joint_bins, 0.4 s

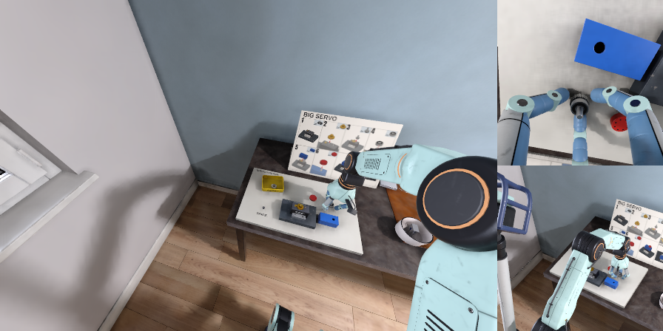R joints -10 34 89 -2 46 -76, 520 93 36, 0 1 -100, 6 100 1, 33, tips 0 -25 147, 21 12 146, -21 12 146. Torso joints 165. Base. Camera 51 246 664, 60 30 -74, 45 -89 0

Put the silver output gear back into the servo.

128 128 128 128 128 128 43 128 132 128 125 126 128 132 126 127 128 128 128 128
